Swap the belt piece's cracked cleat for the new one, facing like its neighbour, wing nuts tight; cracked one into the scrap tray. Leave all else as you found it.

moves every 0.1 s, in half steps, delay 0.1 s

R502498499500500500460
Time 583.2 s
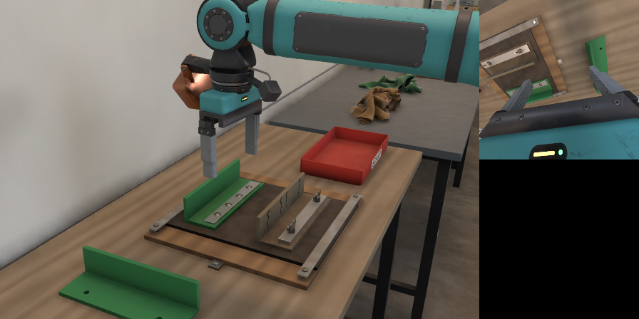C523 R499583443500600500445500417110

R508504504500510500460
R519514511500524500460
R537530526500548500460
R553546538500570500466
R565558550500590500500
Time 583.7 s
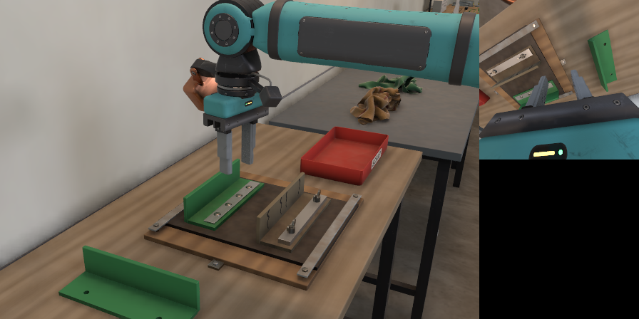C523 R504587446500600500428500430032

R570566554500600500500
R575568557500606500500
R577570559503608499500
R578570559503610499500
R580570558502610498500
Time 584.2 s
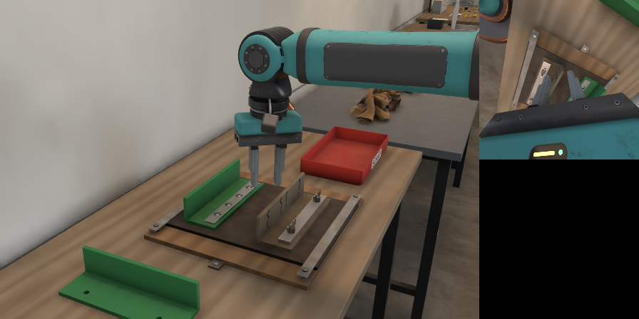C523 R518601458500600500400500495032

R571578552500598500500
R557592543500580500500
R538598530500554500500
R523594515501530497500
R511582506
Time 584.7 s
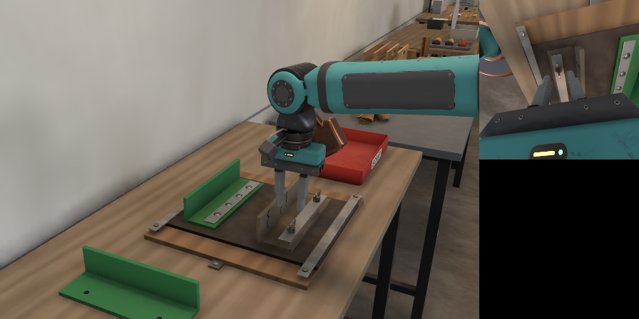C523 R528619466500600499411500545032

R504568500
R502548499
R501526497
hold
hold
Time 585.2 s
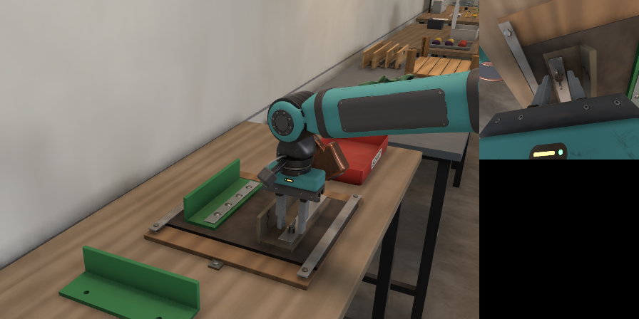C523 R529629466500600500412501547032

hold
R502498499
hold
hold
R504496498
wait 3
R502498499501500502468
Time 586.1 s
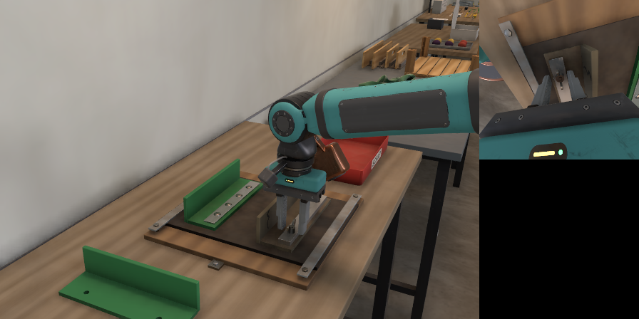C523 R529628466500600500412500547032

hold
hold
hold
hold
R504498498499488498500
R504498498499468498500
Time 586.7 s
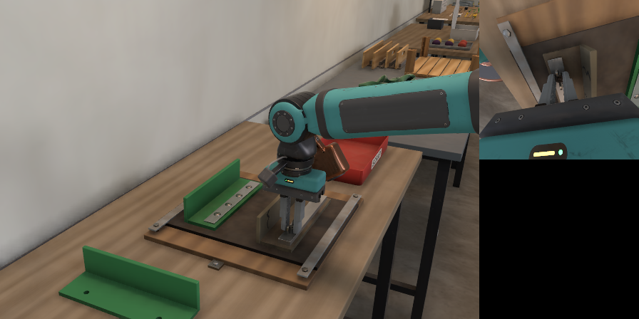C523 R529628466500600500411500546015

R504498498499438498500
R504498498500408500500
R504500499500388500500
R503500497500378500500
R502500498500386500500
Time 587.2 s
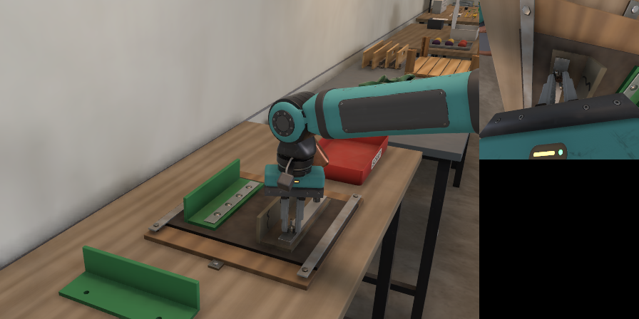C523 R529628466500600500401500489015

R502500498500404500500
R502500499500434500500
R503500499500462500500
hold
hold
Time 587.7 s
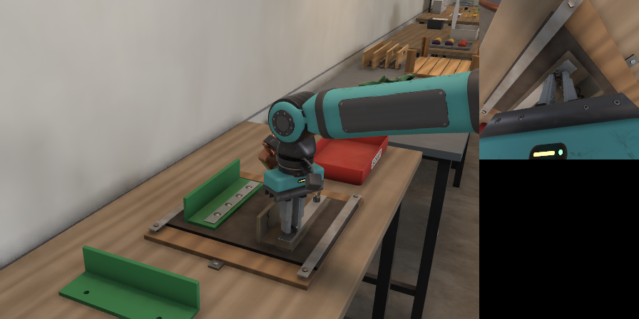C523 R529628466500600500415500447015

hold
hold
R504500498500500500531
hold
hold
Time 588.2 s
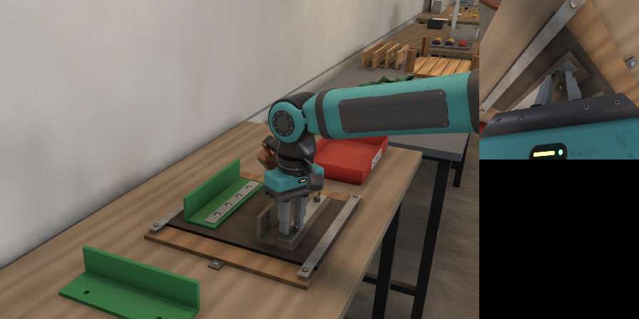C523 R529629466500600500415500447046

hold
R502496501
R507486504
R517480503
R532480490500508500500
R547486478500516500500
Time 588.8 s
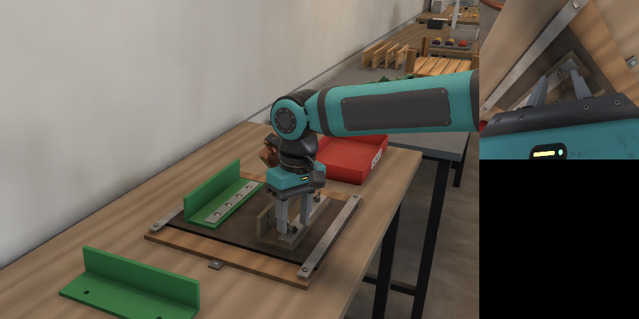C523 R531627466500600500415500447046

R555492480500524500500
R555496497500526500500
R540498524500526500500
R523498545501526498500
R498498554501528498500
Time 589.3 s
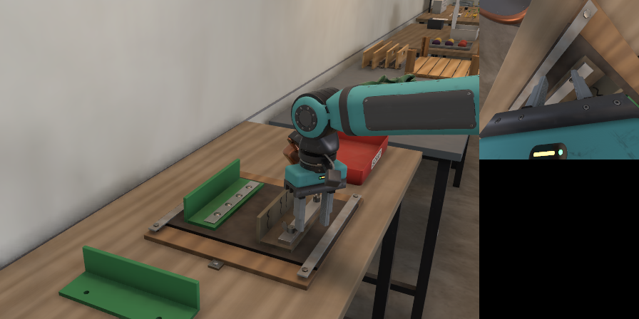C523 R539626467499600500407499462046

R478498549501528498500
R461498530500528500500
R454498504502526501500
R460498472502526501500
R472498448502526500500
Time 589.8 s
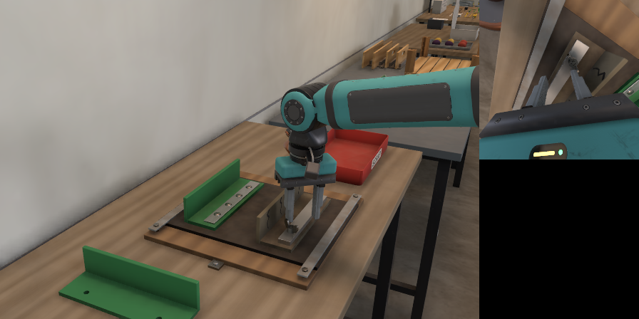C523 R533626472500600500402500480045

R491498433500526500500
R513498431500526500500
R535496444500526500500
R547496468500526502500
R548498500498528500500
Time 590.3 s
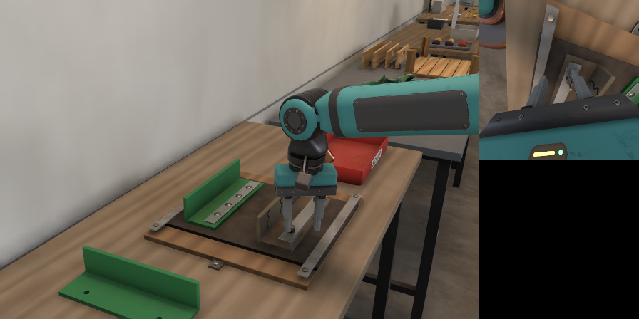C523 R534626461500600501400500496047

R542498527498528500500
R523498547498526500500
R503498554500526500500
R480498546502526500500
R463498527502528498500
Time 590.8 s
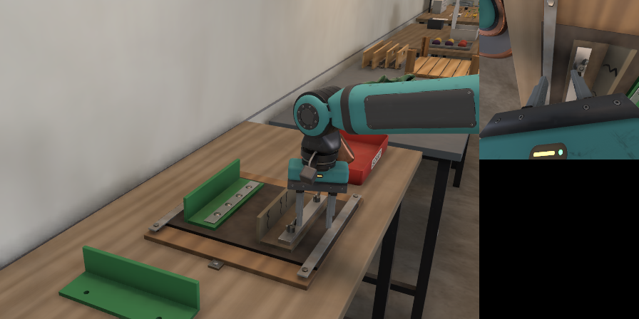C523 R539626467500600499401500515046

R453498496502528500500
R453498469500528500500
R464496445500526500500
R480496433500526500500
R506496435500526500500
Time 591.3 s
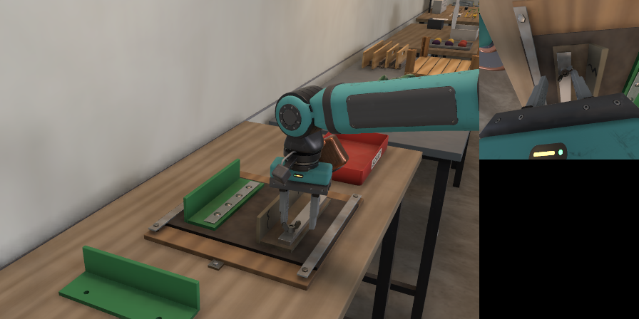C523 R531626464501600500406501535046

R526496450501526502500
R543498478500526500500
R550498503498526501500
R545498531498526501500
R531498547500526500500
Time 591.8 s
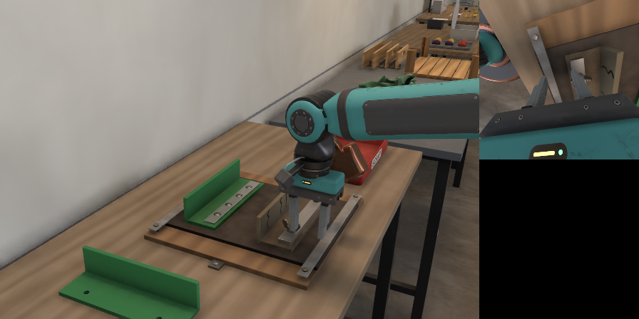C523 R538625459500600500414500551046

R505498551500528500500
R480498543501528497500
R458498520500528500500
R445498497502526499500
R445498468500526500500
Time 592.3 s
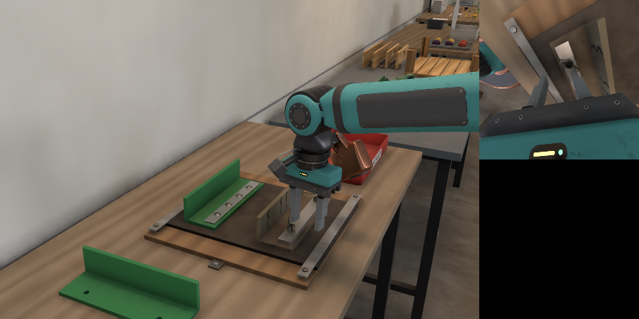C523 R534625466500600500425500567046

R453496451500526500500
R476496440500526500500
R500496442501526501500
R529496459499526501500
R546498479499526502500
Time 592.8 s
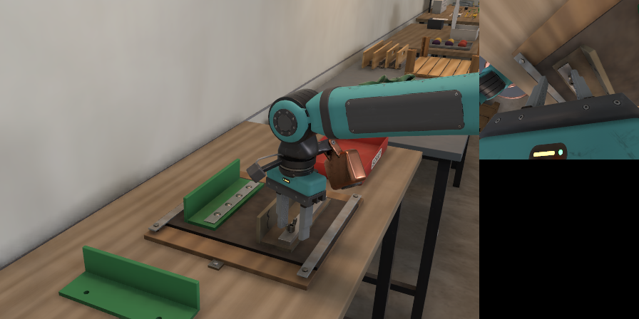C523 R530625457500600501439500579046

R554498506499526502500
R549498528500526500500
R529498543500528500500
R504498547500528500500
R474498538501528498500
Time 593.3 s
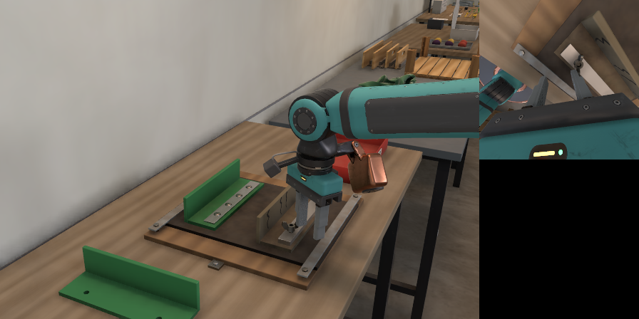C523 R537625460499600500452500588046

R451498524501526498500
R437498501501526498500
R441498486500524500500
R468504499500518500500
R501508517
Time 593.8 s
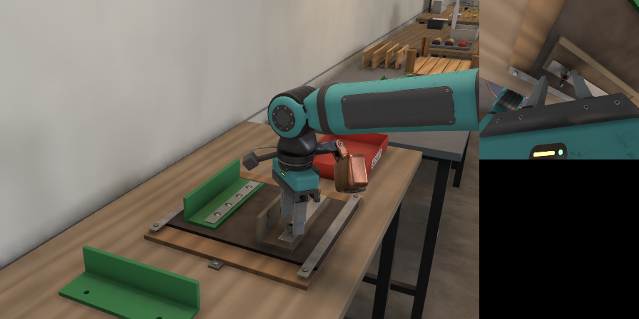C523 R527625463501600500470500595046

R516512524
R514512517
hold
R502504501
hold
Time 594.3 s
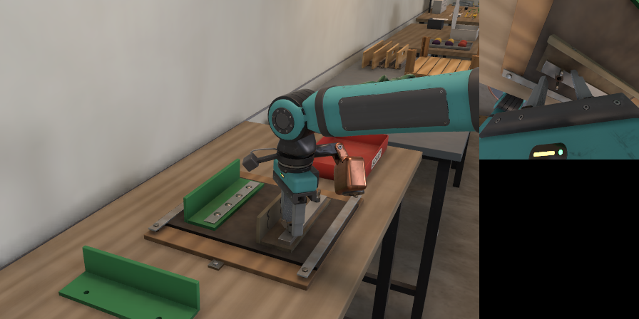C523 R529627466501600500472500596046

hold
hold
R500498500499500502460
R500498500499500502460
R502498499500500500462
R502498499
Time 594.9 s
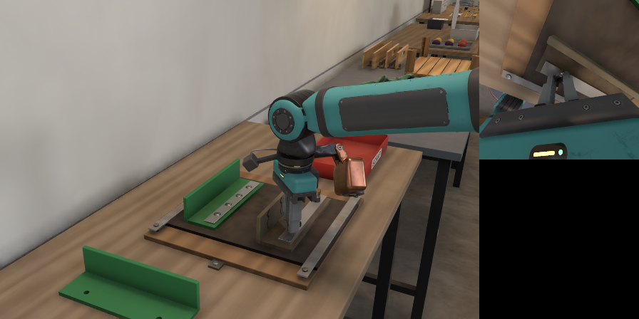C523 R529628466500600500472500596014

R502498499500496500500
R502498499500480500500
R502498499500456500500
R503498499500428500500
R503496499500404500500
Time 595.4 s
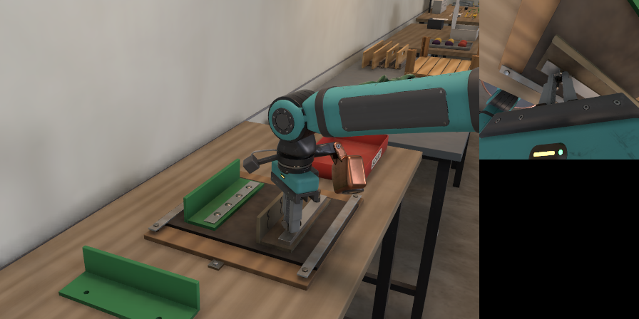C523 R529628466500600500454500589014

R501496498500386500500
R501496498500376500500
R501496499501372501500
R502496499501372502500
R502496499500372500500
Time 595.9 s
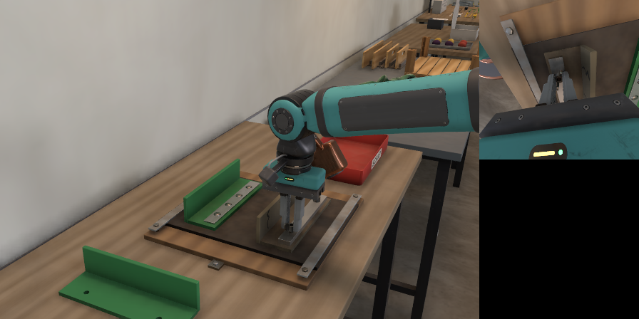C523 R529627466500600500404500527014

R501496498500372500500
R502494498500374500500
R502492498500382502500
R502482499499406502500
R499472493499440502500
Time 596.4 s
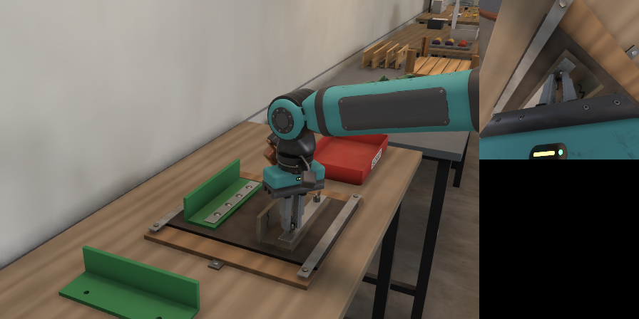C523 R529626466500600500415500447014

R485468467500492500500
R470474440500536500500
R458484417500570500500
R452494406500584500500
R454512408500584500500
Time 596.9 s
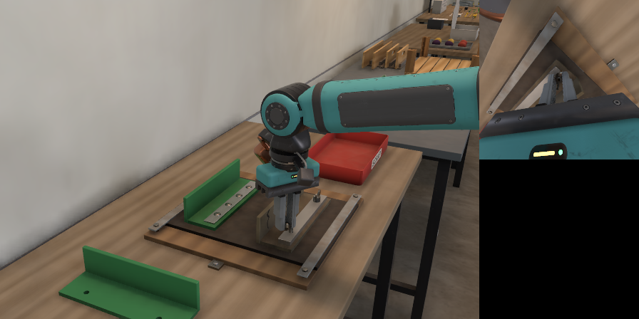C523 R523622455500600500407500464014

R462532421500574500500
R474552446500550500500
R488562470
R495556488
R500544496498504502500
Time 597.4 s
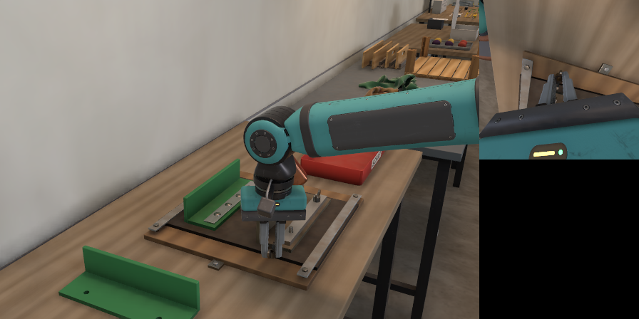C523 R518632445501600500400501497014

R502526500
hold
hold
hold
R502498498500500500513
hold
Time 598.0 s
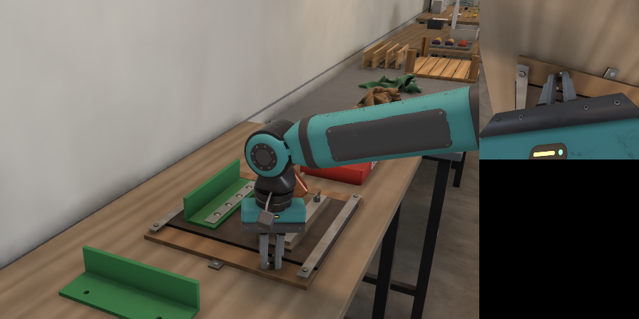C523 R518635445500600500400500498014

hold
hold
R500498500
hold
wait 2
R502494498502500500505
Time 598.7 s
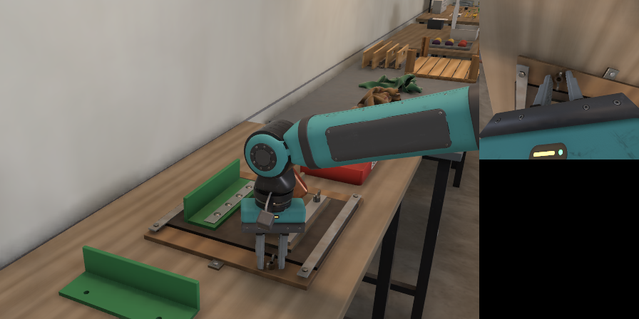C523 R518635445500600500400500498027

R502476498
R504452502
R510426516500504500500
R519412534500510500500
R537428567500518500500
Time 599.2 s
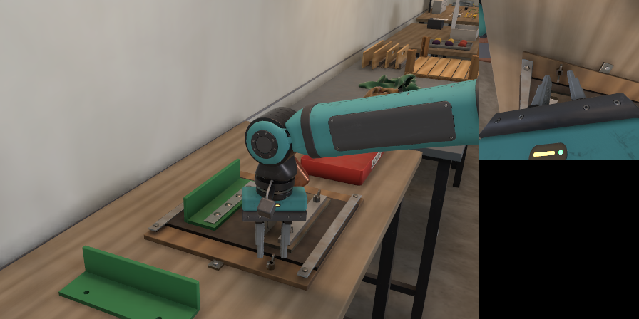C523 R519626447500600500400500500032

R552456596500526500500
R565482617500530500500
R567494626500534500500
R571496630500534500500
R571498629500536498500
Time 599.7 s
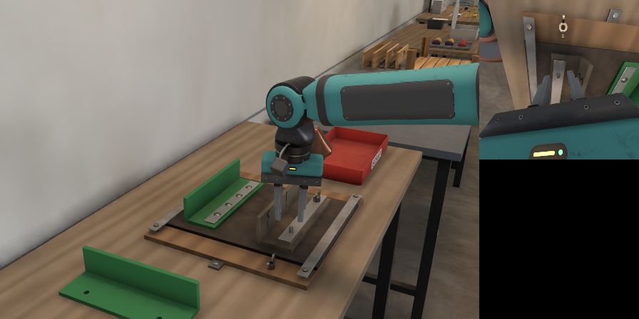C523 R530620468499600499402499519032

R570500631502534498500
R570502629501534498500
R567512622502532499500
R560524608502530499500
R544538579502522499500
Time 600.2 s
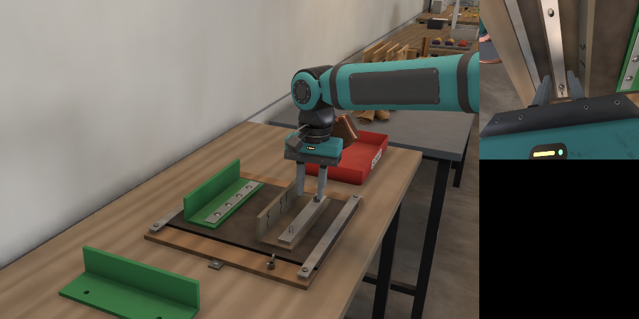C523 R542621491500600499408500539032

R527548547
R512538521
R505522506
hold
hold
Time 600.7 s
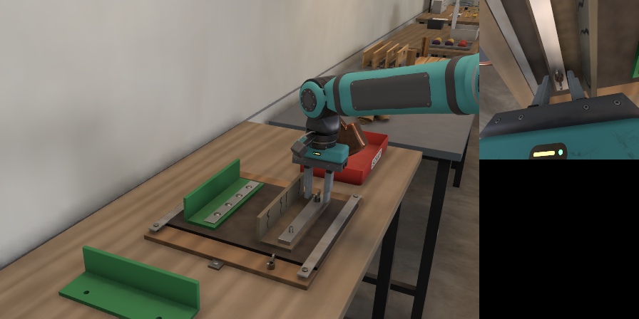C523 R546629499500600500411500546032

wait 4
R499498498
hold
hold
R501498497500500500468
hold
hold
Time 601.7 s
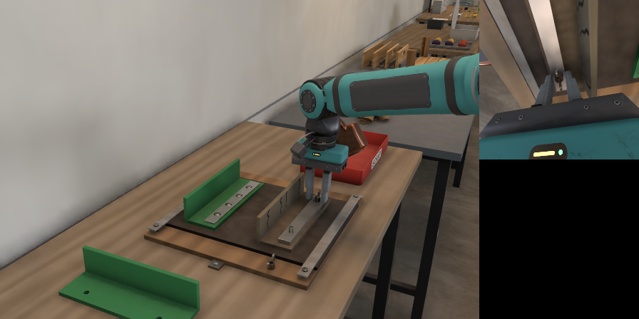C523 R546629499500600500411500546015

hold
R501498497500490500500
R501498497500470500500
R501498497500442500500
R499498498500412500500
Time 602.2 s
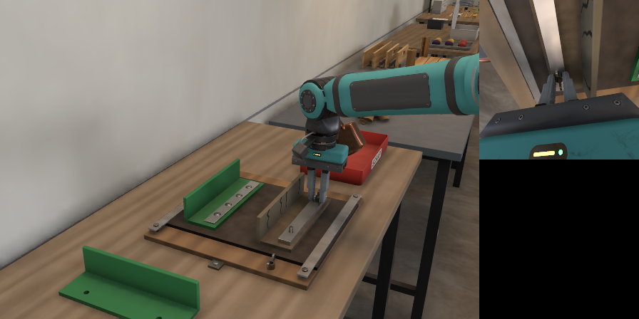C523 R546629499500600500408500538015

R499498498500390500500
R500498498500380500500
R500498498500386500500
R498498498500404500500
R499498498500432500500
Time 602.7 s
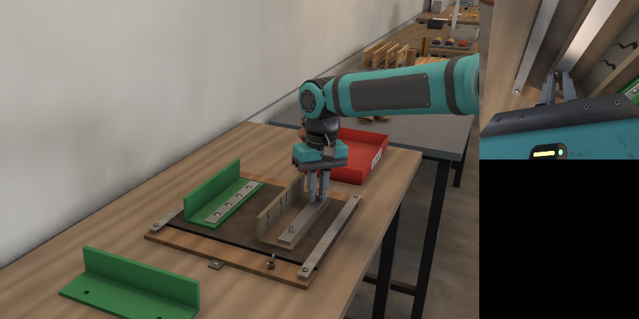C523 R546629499500600500406500467015

hold
hold
hold
hold
hold
